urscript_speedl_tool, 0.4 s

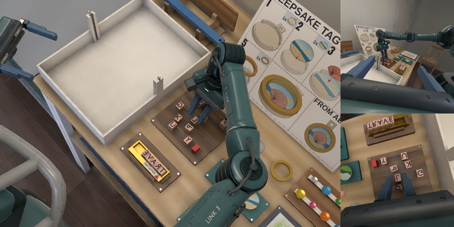R 92 1036 516, -31 90 -29, -67 1 74, 26. L -288 848 574, 94 7 -34, -34 1 -94, 110. Base. Camera 1092, 2 89 45, 100 -2 0

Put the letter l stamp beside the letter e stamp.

speedl(in_tool([-0.016, 0.001, 0.039, -0.01, 0.00, -0.03]), a=5) # right
rq_move(195) # right
speedl(in_tool([0.000, 0.000, 0.000, 0.00, 0.00, 0.00]), a=5) # left
rq_move(0) # left
set_base([0.000, 0.000, 0.000])
